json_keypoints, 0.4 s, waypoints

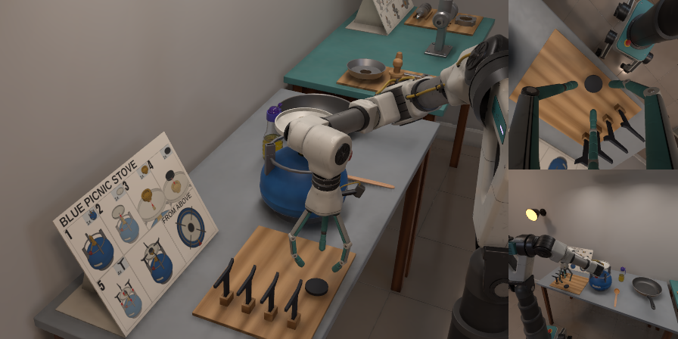R 334 -178 105, 0 0 -100, 7 100 0, 72, tips 0 -42 199, 37 21 200, -36 21 200. Base. Camera 309 1016 1089, 12 -84 -53, -99 -15 1
{"arm": {"points": [333.4, -178.2, 225.2, 330.5, -224.1, 105.3, 336.7, -132.8, 105.1], "thumb": [0.0, -42.1, 199.4], "index": [36.8, 21.0, 199.8], "middle": [-36.4, 21.2, 199.9]}, "base": [0.0, 0.0, 0.000]}

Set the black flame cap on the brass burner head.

{"arm": {"points": [333.1, -177.6, 145.3, 331.6, -223.7, 25.3, 336.0, -131.8, 25.3], "thumb": [0.0, -42.3, 200.0], "index": [37.1, 21.1, 199.8], "middle": [-36.6, 21.4, 199.9]}}
